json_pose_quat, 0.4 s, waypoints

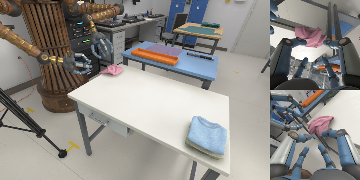R 715 79 764, 13 93 -34, 21 -36 -91, 39, tips 0 -30 178, 45 0 179, 0 29 178, -48 0 179. L 685 248 816, 53 20 -82, -85 18 -50, 84, tips 0 52 179, 52 0 179, 0 -52 178, -52 0 179. Base. Camera 1686 -264 1231, -62 54 -57, 62 78 6
{"right": {"position": [0.715, 0.079, 0.764], "rotation": [0.563, -0.817, -0.051, -0.116], "gripper": 0.039, "thumb": [0.000, -0.030, 0.178], "index": [0.045, 0.000, 0.179], "middle": [0.000, 0.029, 0.178], "ring": [-0.048, 0.000, 0.179]}, "left": {"position": [0.685, 0.248, 0.816], "rotation": [0.278, -0.632, 0.715, -0.106], "gripper": 0.084, "thumb": [0.000, 0.052, 0.179], "index": [0.052, 0.000, 0.179], "middle": [0.000, -0.052, 0.178], "ring": [-0.052, 0.000, 0.179]}, "base": [0.000, 0.000, 0.000]}

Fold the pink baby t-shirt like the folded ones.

{"right": {"position": [0.716, 0.079, 0.764], "index": [0.046, 0.000, 0.179], "middle": [0.000, 0.030, 0.178]}, "left": {"position": [0.632, 0.238, 0.768], "rotation": [0.464, -0.617, 0.601, -0.207], "index": [0.053, 0.000, 0.179], "middle": [0.000, -0.052, 0.179], "ring": [-0.053, 0.000, 0.179]}}
